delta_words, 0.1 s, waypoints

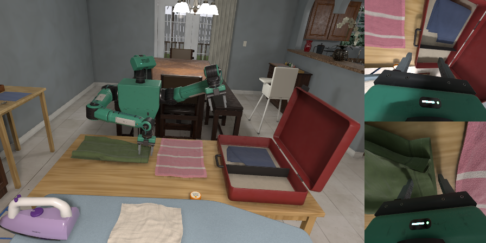R -192 818 1306, -8 100 -1, 100 8 0, 67. L 238 461 1275, 27 95 -14, 96 -27 3, 71. Base. Camera 1633, 2 41 91, 100 -6 0

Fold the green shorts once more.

R left 2 down 3 tipaway 0 close 4 L right 0 B500500500
